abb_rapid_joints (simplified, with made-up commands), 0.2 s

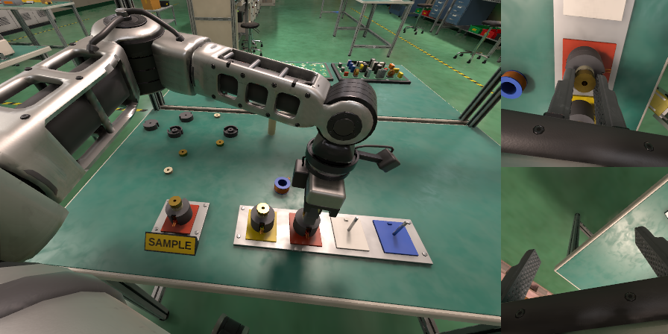R joints 41 107 -6 114 -61 116 -145, 250 -420 281, 0 1 -100, 20 98 1, 110. L joints 97 19 -98 109 95 -83 -170, 359 18 69, 0 0 -100, -98 -18 0, 23. Torso joints 325. Base. Head 24 45. Camera 115 33 401, 65 29 -70, 41 -91 0
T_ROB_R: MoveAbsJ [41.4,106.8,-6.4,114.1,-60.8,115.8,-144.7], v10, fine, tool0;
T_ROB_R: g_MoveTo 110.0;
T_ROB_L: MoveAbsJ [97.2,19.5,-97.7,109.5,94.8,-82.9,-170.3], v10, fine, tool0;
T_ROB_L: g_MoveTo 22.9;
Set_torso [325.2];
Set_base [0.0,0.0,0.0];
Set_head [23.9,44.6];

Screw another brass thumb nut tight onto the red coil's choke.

T_ROB_L: MoveAbsJ [97.2,19.5,-97.7,109.5,94.8,-82.9,-170.8], v10, fine, tool0;
T_ROB_L: g_MoveTo 37.9;
Set_head [23.8,44.6];
